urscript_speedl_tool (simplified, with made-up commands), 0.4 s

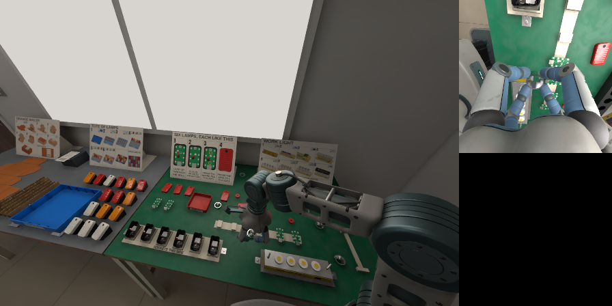R 87 588 309, 0 100 1, 77 0 64, 32, tips 0 -27 157, 25 0 158, 0 25 157, -26 0 157. Base. Camera 712, 0 57 82, 100 0 0

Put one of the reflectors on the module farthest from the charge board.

speedl(in_tool([-0.202, 0.072, -0.007, 0.01, 0.00, 0.15]), a=5)
rq_move(227)
set_thumb([0.000, 0.000, 0.000])
set_index([0.000, 0.000, 0.000])
set_middle([0.000, 0.000, 0.000])
set_ring([0.000, 0.000, 0.000])
set_base([0.000, 0.000, 0.000])
